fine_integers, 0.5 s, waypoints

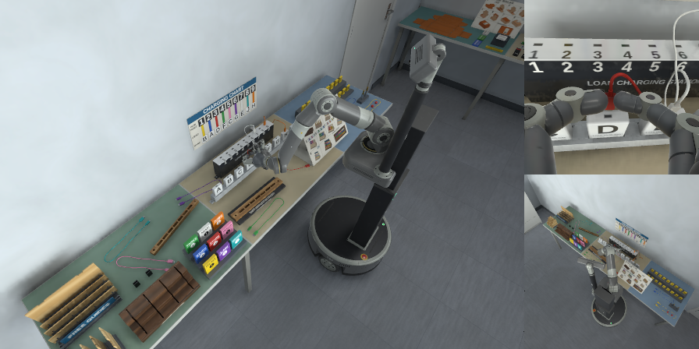R 641 387 149, 90 -16 -41, -17 -99 2, 5, tips 0 -16 158, 30 119 162, 0 12 161, -30 118 162. Base. Camera -186 1324 1442, 40 -51 -76, -79 -61 0
64138,38698,14901,25405,-1931,16429,515,0,-1624,15839,3034,11883,16198,0,1221,16092,-3034,11822,16217,0,0,0

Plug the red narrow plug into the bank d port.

64198,38723,13233,25675,-1213,16641,0,0,-1118,15540,3034,11915,16173,0,419,15696,-3034,11855,16191,-10,0,-3
